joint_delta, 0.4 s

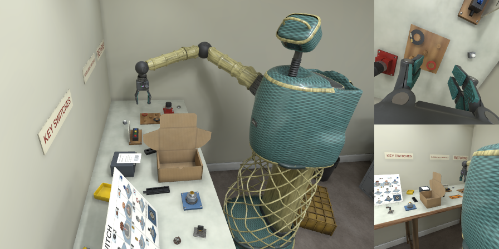R joints 118 58 54 88 -75 -79 -70, 792 -493 145, 1 1 -100, 100 7 1, 68. Torso joints 639. Base. Camera 807 1048 850, -19 -85 -50, -98 18 5

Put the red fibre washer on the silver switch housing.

R457520480490476551474500 T499 B500500500
